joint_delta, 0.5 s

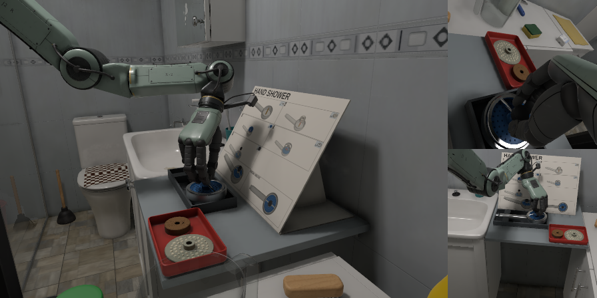R joints -13 38 54 -33 -110 116, 663 16 74, 0 0 -100, -33 -94 0, 21, tips 20 34 148, 31 74 149, 8 74 150, -13 51 68. Torso joints 757. Base. Camera 826 -662 342, -16 95 -28, 99 16 -2

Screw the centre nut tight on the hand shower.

R505522460516489547486t500507499i499497500m500495498r500499501 B500500500
